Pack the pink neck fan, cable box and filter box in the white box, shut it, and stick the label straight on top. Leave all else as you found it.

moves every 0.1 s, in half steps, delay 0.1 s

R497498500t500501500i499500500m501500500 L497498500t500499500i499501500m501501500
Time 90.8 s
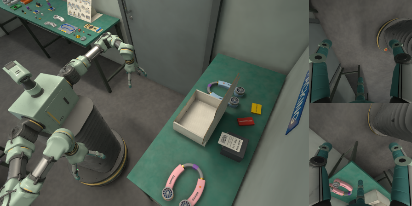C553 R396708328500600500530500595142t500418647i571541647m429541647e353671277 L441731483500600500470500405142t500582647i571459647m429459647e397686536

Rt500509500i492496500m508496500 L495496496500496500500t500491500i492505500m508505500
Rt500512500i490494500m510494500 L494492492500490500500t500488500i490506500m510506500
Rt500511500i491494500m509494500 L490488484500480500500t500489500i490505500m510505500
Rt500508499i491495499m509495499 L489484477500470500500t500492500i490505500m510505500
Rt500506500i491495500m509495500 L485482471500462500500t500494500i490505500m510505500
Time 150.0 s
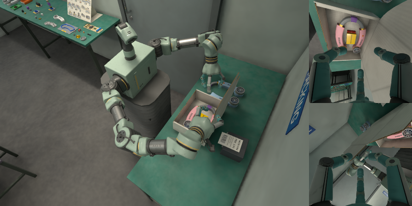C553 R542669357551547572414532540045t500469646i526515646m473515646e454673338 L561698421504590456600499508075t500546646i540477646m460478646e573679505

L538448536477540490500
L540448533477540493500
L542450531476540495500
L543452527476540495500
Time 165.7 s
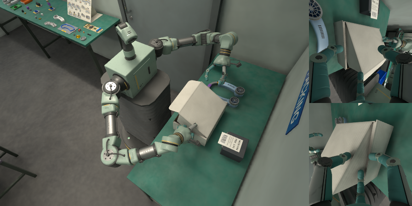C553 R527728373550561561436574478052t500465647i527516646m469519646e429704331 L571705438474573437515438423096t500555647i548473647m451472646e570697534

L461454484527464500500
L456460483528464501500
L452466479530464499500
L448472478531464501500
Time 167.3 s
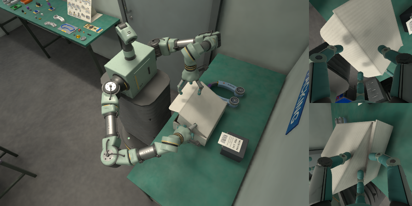C553 R527728373550561561436574479053t500465647i527516646m468518646e429704331 L528702421504600493579493439096t500555647i548473647m451472646e565666478

Rt500492500i509505501m495503501 L470510492510492501500e486502464
Rt500492499 Le495502485
Ri505503500
hold
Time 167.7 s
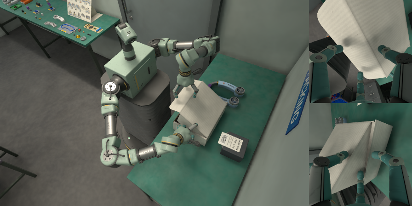C553 R527728373550561561436574479068t500456646i535520647m464521647e428704331 L524703420504600498581496442096t500555647i548473647m451472646e563666473

hold
Rt500502501
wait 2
R500496506t500502500 L502496504
Rt500502500
Rt500503500
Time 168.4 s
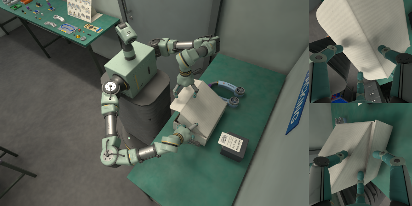C553 R527728373550561561436574479069t500457647i536521647m464522647e428704331 L524703420504600498581496442096t500555647i548473647m451472646e563666473

hold
Rm500499500
Rt500502499
R495492496m500498499 L499506504497498497500
R488480484 L498522506494498495500
R479464466500500503500 L496530507492500491500
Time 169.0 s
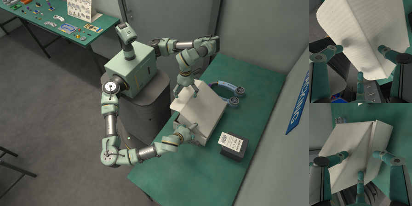C553 R527727372550561561436574479067t500459646i536521647m464520646e428703331 L525704420505600496581494442096t500555647i548473647m451472646e564667473

R474446448503502505500m500501500 L498524506492500491500
R490446448506506511500t500499501 L499514504494500492500
R519460461511514518500 L500508503494500492500i500499500
R547482483514516523500t500499500 L500506503494500492500
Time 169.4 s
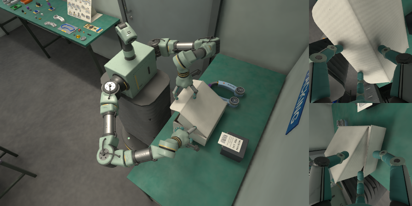C553 R525719363549562561431571483067t500459647i536521647m464521646e427698330 L524708420510599493581487442096t500556647i549473647m451472646e564669474

R562494496516518527500 L500506503494500492500
R564498500516518527500 L500506503494500492500
R562498499516518527500 L499506504494500492500
R561496497514518526500 L497506503494500492500
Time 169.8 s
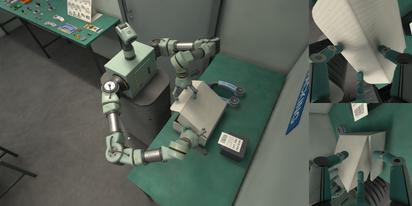C553 R535719362545563563420560497067t500458646i536521647m464521646e440696332 L525709420515598489580481443096t500556647i548472647m451472646e564669473

R559498499514518526500 L497506503494500492500
R561496500516520524500 L500506503494500492500
R561498500517520526500 L502506501494500492500i501500500
R561498500516518524500 L500508503494500492500
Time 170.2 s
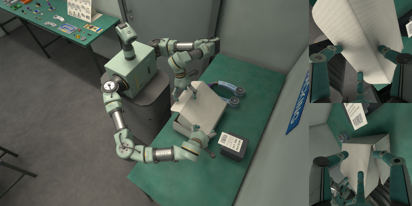C553 R544719362543564564413548510067t500458646i536521647m464521646e449694335 L525710420520597486579476444096t500556647i548472647m451471646e564669473

R562498502514518526500 L502508501494500492500
R563506516513516522500 L500508503494500492500
R566516540511514518500 L502508501494500492500m500501501
R567528567508508512500 L502508501494500492500
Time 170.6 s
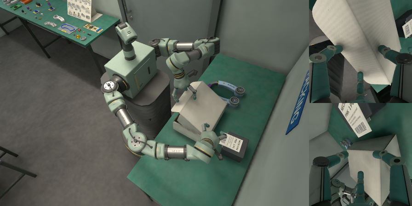C553 R555719362540564566408533523067t500458646i536521647m464521646e463692341 L525712420524596483578471445096t500556647i549472647m451471646e564669473

R565540586 L502508501494500492500
R560542595500502503500 L503508500494500492500t500501500m501502500
R553542594 L503510500494500492500i499500500
R539534580 L504512498492500491500
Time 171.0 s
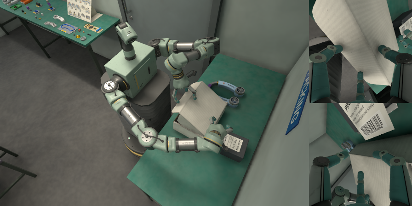C553 R568727378538564566408528526067t500458646i536521647m464521646e475696349 L526713419529593479576464446097t500556647i549472647m451472647e564669473

R519524560 L507516495492500488500
R504512538 L518528489t500499500e503506505
L530542478e511518512
L533552478i500501500e514534512
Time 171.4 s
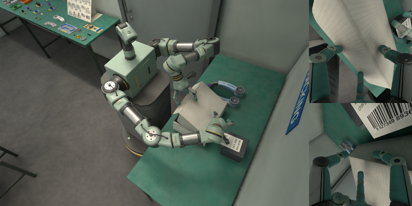C553 R570730386539564566408529526067t500458646i536521647m464521646e477699351 L528718418534591476574459447097t500556647i548471647m451471647e564669473

L518558489m501502500
R499500502 L502552501500500503500
L491540508505500510500i500502500m501503500
L486520509513500519500i500503500
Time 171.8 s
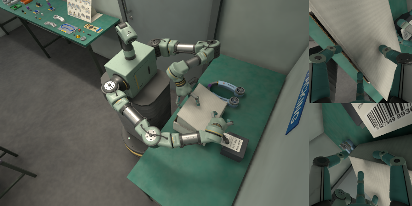C553 R570731386539564566408529526067t500458646i536521647m464521646e477699351 L530726416532592476575460447099t500558647i549470647m451471647e566676473

L489504509520500528500t500498500m502504500
L489494509525500535500
L491494508528500538500t500497500i499500500m500500499
R497496503 L491502508526500537500t500496500i500499500m499498500
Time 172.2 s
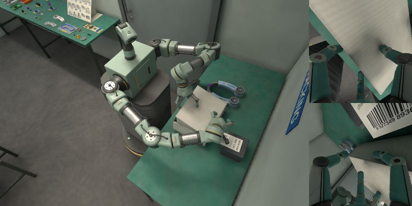C553 R570731386539564566408529526067t500458646i536521647m464521646e477699351 L528727418516598488580480443096t500559646i549473647m453474646e567679474

L491518508523500531500
L491528508517500523500t500495500
L492532506509500514500t500495500
L493530505505500507500t500495500
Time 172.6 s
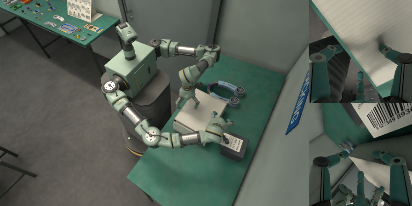C553 R570731386539564566408529526067t500458646i536521647m464521646e477699351 L527731419501600499582498442097t500557646i549472647m452472647e567684474

L495526503
L497520503
Lt500497501
L497506503
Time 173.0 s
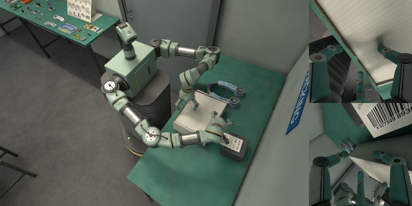C553 R570731386539564566408529526067t500458646i536521647m464521646e477699351 L527734419501600499582499442095t500555646i549472647m452472647e567687474

Lt500498501
hold
Lt500498501
hold
Lt500499501
R497498500
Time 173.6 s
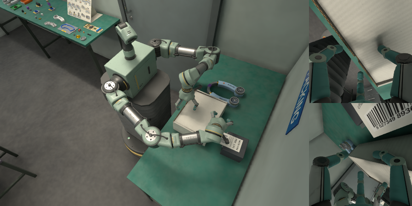C553 R570731386539564566408529526067t500458646i536521647m464521646e477699351 L526734419502600498582498442095t500555647i549472647m452472647e567687474

Lt500499500
hold
R499500502
hold
Lt500500501
R500498503 L499502502
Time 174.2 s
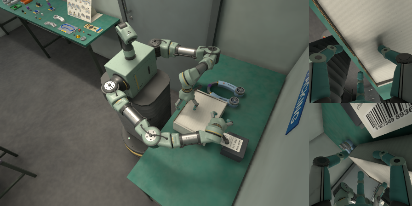C553 R570731386539564566408529526067t500458646i536521647m464521646e477699351 L526734419502600499582498442096t500555647i549472647m452472647e567687474

R510498506 L499486502
R522498514 L499468502
R529498525 L499454502t500500499
R525496535 L499450502
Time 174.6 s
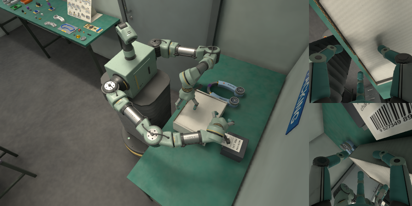C553 R573731388539564566408529526067t500458646i536521647m464521646e480699354 L527731419500600500582500442096t500555647i549472647m452472647e567684474

R512496535 L497464503
R498496533 Lt500501500
R482496527
R473498524
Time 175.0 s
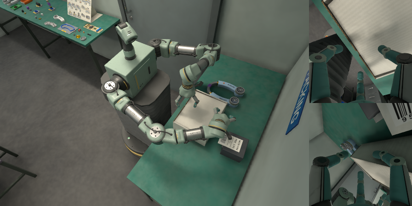C553 R575731393539564566408529526067t500458646i536521647m464521646e482699355 L526726419500600500582500442096t500556646i549472647m452472647e567681474

R466498523
R468496525
R480488514
R496474505i498504499 L499496502
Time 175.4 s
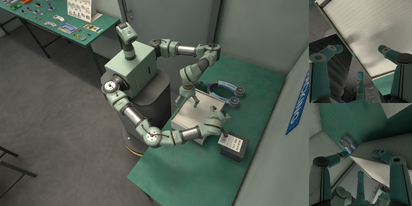C553 R570731396539565566408529526068t500458646i538518647m464521646e477700351 L526726419500600500582500442096t500556647i549472647m452472647e567681474

R505446497i497504499
R508424497i497504499
R504422498i499502500
R502436501i501499500
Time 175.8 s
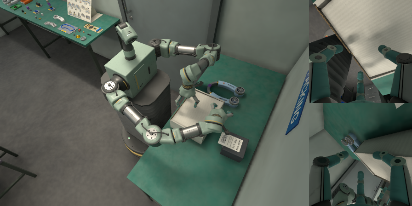C553 R571721395539564566408529526067t500458646i535523646m464521646e479694352 L527726419500600500582500442096t500556647i549472647m452472647e567681474

R499460502
hold
hold
hold
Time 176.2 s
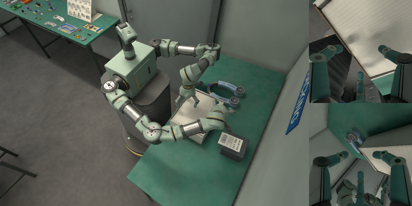C553 R571716395539564566408529526067t500458646i536521646m464521646e479691353 L527726419500600500582500442096t500556647i549472647m452472647e567681474

R497500495496504499500 L502496504498506499500t500496500i496502500m504502500
R495504488489508498500t500506499i493495499m507495499 L508494507495514496500t500488500i489506500m510506500
R491508476480516498500t500502500i499499500m501499500 L516490509494524492500m510506500
R488510471473520498500t500508498i490494498m510494498 L523486510492530491500t500489500i490506500m510506500
R488514465467524498500t500498501i502501501m498501501 L529484512491536489500t500489500i490506500m510506500
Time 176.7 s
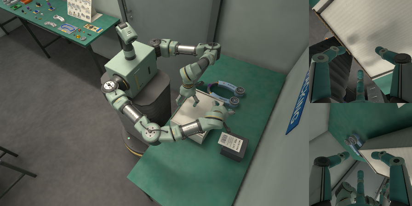C553 R571717392543569559410531529060t500462646i533519646m467519646e476689350 L528726420503600498576496435075t500546647i539477647m460477647e568679477

R488514463464526498500 L531484514489540488500t500488500i490506500m510506500
R489516461466526499500t500496501 L534482516486542488500t500488500i489506500m510506500
R490516460465526501500 L534484516486542488500t500488500i489506500m511506500
R489518458465526504500 L534482516485542490500t500488500i489506500m511506500
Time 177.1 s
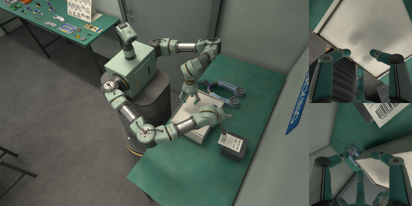C553 R570720385551578537415539535062t500460647i534519646m466519647e471685347 L534723421508599490558487420048t500531647i528484647m472484647e570676485

R490516460463528505500 L532484515485542490500t500488500i489506500m511506500
R489516461463528505500 L532482515484542491500t500497499i498502499m503502499
R489516461463528505500 L534484516485540492500t500495498i494504497m506504497e513514562
R489516461464526508500 L535484515484540494500t500496500i497502500m503502500
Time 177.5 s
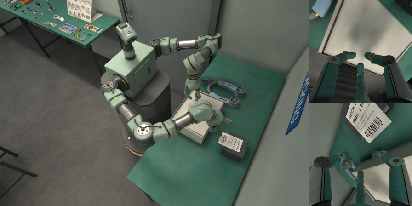C553 R568724377553584511420545540063t500460646i534520647m466520647e471678347 L540721423510597479536477410026t500520646i518490646m482489646e572676495

R490518460465526509500 L535484515483542495500t500497501
R493514462470526510500 L535484515483542495500t500498501i498501501m502501501
R493512465472524510500 L535482515483542495500t500498499i497501499m502501499
R494508473476518509500 L533484513483542498500t500494498i493504497m507504497
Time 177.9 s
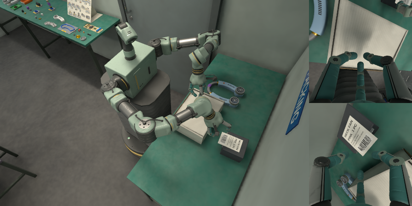C553 R567727369548587487424548543063t500460646i534520647m466520647e474673350 L546718426506594467512467406018t500516647i515492646m485491646e573679507

R493506481483512507500 L533482513482542500500t500500501i499500500m501500500
R494504489489508504500 L533482513482542500500t500502501i501499501
R497500495496504502500 L535484515482540500500
L535484512483542501500
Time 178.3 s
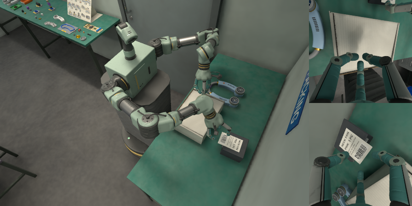C553 R566729366543587475425550544063t500460646i534520647m466520647e476671353 L552715428497590457489457410014t500515647i513492646m487492646e573683518

L535484512483542504500
L535484512483542504500
L535484512482542505500
L535484512483542507500
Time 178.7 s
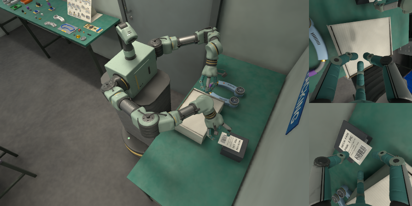C553 R566729366543587475425550544063t500460646i534520647m466520647e476671353 L558713430483585451469448420016t500516647i513492646m486492646e572687525

L535482512483542507500
L533484511486538507500
L529486509488534505500
L522488506490528505500
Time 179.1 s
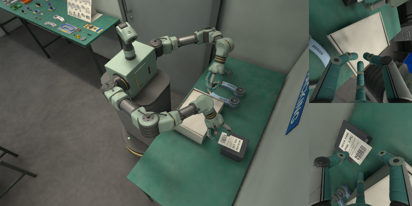C553 R566729366543587475425550544063t500460646i534520647m466520647e476671353 L564710432468580449454439435016t500516647i513492646m486492646e572688527

L514490505493522505500
hold
hold
hold
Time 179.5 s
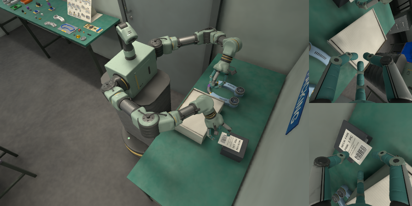C553 R566729366543587475425550544063t500460646i534520647m466520647e476671353 L567709432459577450448436443016t500516647i513492646m486492646e573688525

hold
L496498499498500499500
hold
R496498499 L497498500
hold
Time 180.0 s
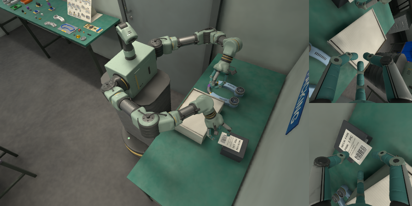C553 R566729366543587475425550544063t500460646i534520647m466520647e476671353 L567709432460576450448436444016t500516647i513492646m486492646e572689526

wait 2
R496512499
R496528499
R496542499
R500546497
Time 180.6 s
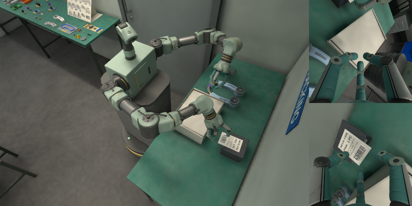C553 R566731366543587475425550544063t500460646i534520647m466520647e476672352 L567709433460576450448436444016t500516647i513492646m486492646e572689526

R505540494
R512530492
R514522491
R514516491
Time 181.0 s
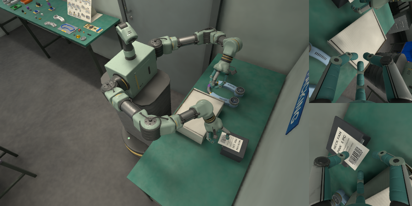C553 R568739364543587475425550544063t500460646i534520647m466520647e478677353 L567709432460576450448436444016t500516647i513492646m486492646e572689526

R509510492
hold
hold
hold
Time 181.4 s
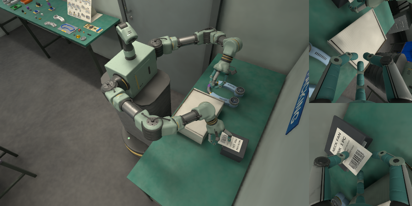C553 R570741363543587475425550544063t500460646i534520647m466520647e479679353 L567709432460576450448436444016t500516647i513492646m486492646e572688526

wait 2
R498496499t500505500i496498500m505497500
R503494497
R503490497t500505500i496498500
R500488500t500505500i496498500m505497500
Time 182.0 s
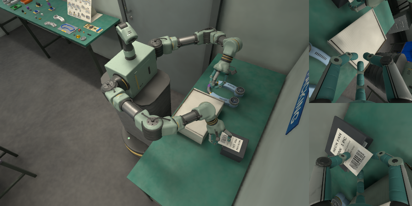C553 R570741363543587475425550544055t500464646i531518647m470517647e479679353 L567709432460576450448436444016t500516647i513492646m486492646e572689526

R497488500t500505500i496498500m505497500
R496488502t500505500i496498500m505497500
R496490499t500505500i496498500m505497500
R497490500t500505500i496498500m505497500
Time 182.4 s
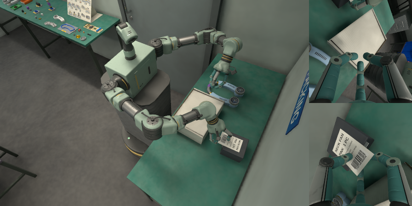C553 R570739363543587475425550544042t500471646i526515646m476514647e479678354 L567709432460576450448436444016t500516647i513492646m486492646e572689526

R497490500t500505500i496497500m505497500
R497488500t500505500i496497500m505497500
R498488499t500505500i496497500m505497500
R498488499t500505500i496498500m505497500
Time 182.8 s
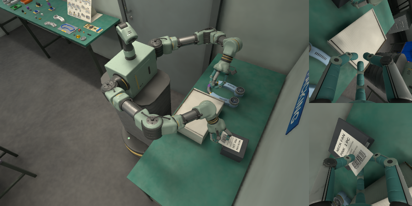C553 R570738363543587475425550544031t500477646i522513646m481511647e479677354 L567709432460576450448436444016t500516647i513492646m486492646e572689526

R500488497t500505500i496498500m505497500
R501488498t500505500i496498500m505497500
R501490498t500505500i496498500m505497500
R501490498t500505500i496498500m505497500
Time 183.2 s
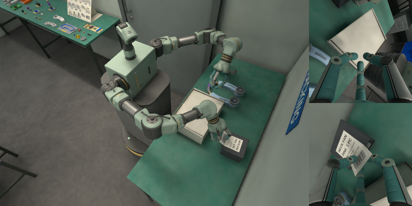C553 R571736363543587475425550544019t500483647i518510647m487508647e479676354 L567709432460576450448436444016t500516647i513492646m486492646e572689526

R500490497t500505500i496498500m505497499
R498490499t500505500i496497500m505497499
Rt500505500i496497500m505497500
R497494500t500505500i496497500m504498500
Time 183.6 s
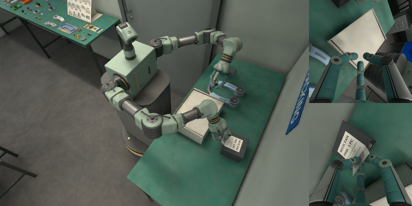C553 R571735362543587475425550544008t500489647i513508647m492505647e479676354 L567709432460576450448436444016t500516647i513492646m486492646e572689526

R498494499t500500499i495498500m504498500
Rt500499499i495498500
R498496499i495498500
Ri495497500
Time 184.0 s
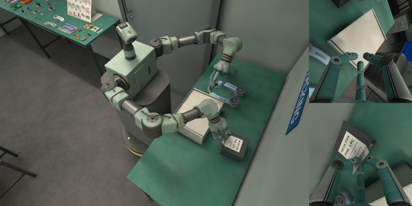C553 R571734362543587475425550544003t500489647i508505647m493504648e479675354 L567709433460576450448436444016t500516647i513492646m486492646e572688526

Rt500502499i498498498m505497497
R497494500t500505498i494497496m509495495
R498482499t500508496i490495493m513493492
R501462496t500509496i489494493m514493491
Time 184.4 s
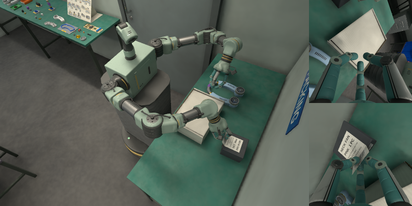C553 R572734362543587475425550544000t500490646i506503646m494503647e479675354 L567709432460576450448436444016t500516647i513492646m486492646e572689526

R504438495
R505418494i490495494
R503396500
R496382507501502498500
